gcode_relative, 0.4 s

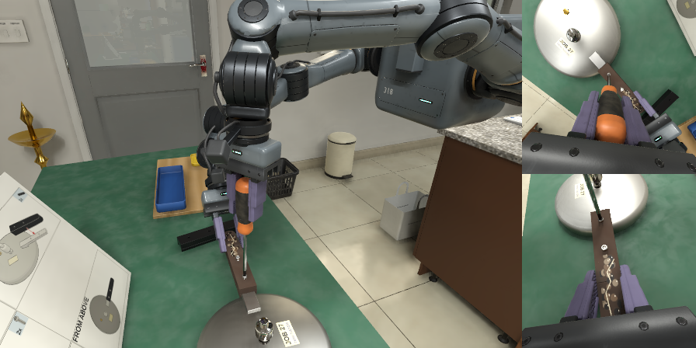R 664 133 55, 8 70 -71, 99 -11 0, 33. L 669 231 208, 5 0 -100, 53 -85 2, 30. Base. Camera 827 650 499, -36 -81 -45, -91 41 0

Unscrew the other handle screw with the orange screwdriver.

T1 G91 G1 X0.0 Y0.0 Z0.0 A0.0 B0.0 C0.0 S0.0
T2 G91 G1 X-1.3 Y1.5 Z0.1 A-2.2 B1.0 C47.9 S0.2
